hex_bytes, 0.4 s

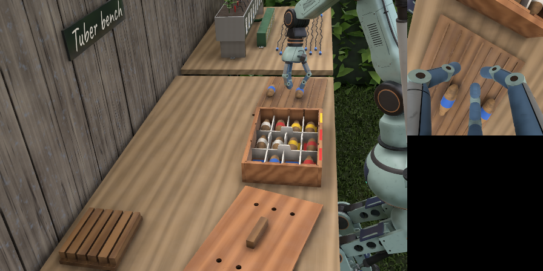R 283 737 1604, -9 96 -25, -94 0 34, 33, tips 0 -34 147, 15 9 147, -18 11 146. Base. Camera 846, -4 50 86, 100 9 0

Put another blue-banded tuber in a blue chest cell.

2AD8346FB7FC7EC8BDC56800800800800800800800800800800800800
